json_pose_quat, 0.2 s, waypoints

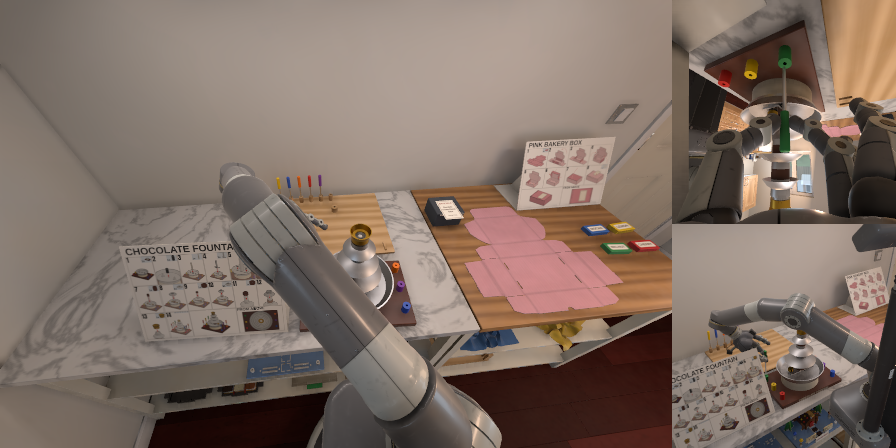R 518 282 168, -20 -62 -75, 94 -34 3, 8, tips 0 -16 175, 30 94 176, 0 16 178, -30 94 177. Base. Camera 21 160 782, 70 3 -71, 4 -100 0
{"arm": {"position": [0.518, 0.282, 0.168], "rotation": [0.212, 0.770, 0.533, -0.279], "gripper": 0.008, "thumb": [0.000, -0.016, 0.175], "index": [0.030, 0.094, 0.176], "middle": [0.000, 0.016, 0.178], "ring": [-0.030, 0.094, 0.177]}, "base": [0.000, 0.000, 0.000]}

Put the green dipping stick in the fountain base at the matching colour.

{"arm": {"position": [0.518, 0.282, 0.165], "rotation": [0.213, 0.771, 0.532, -0.277], "gripper": 0.000, "thumb": [0.000, -0.008, 0.172], "middle": [0.000, 0.001, 0.172]}}
